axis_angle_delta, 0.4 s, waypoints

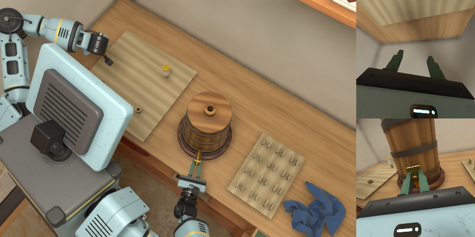R 401 -260 966, 86 51 0, 51 -86 0, 17. L 423 400 1105, 15 61 -78, -96 27 3, 62. Base. Camera 108 -437 2292, 26 26 -93, 71 -70 0

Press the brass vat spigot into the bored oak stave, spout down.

right position: 0.3 0.2 -0.1; rotation: 0.22 -0.97 0.04 0.3; gripper: 0.0
left position: 0.0 0.0 0.0
base: 0.0 0.0 0.0
